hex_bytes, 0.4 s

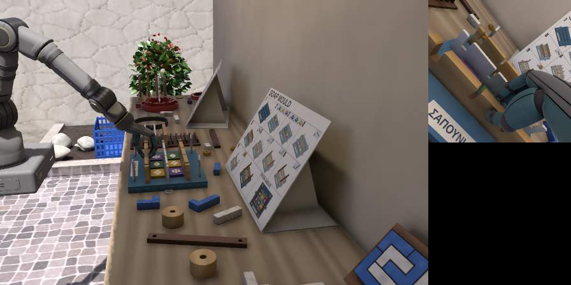R -216 424 1147, 6 100 -3, 97 -5 22, 8, tips 13 30 103, 18 50 105, 4 50 105. Base. Camera 490, 0 32 95, 100 0 0

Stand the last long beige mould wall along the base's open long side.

7F37FC81A7F7814802FFF800800800800800800800800800800800800
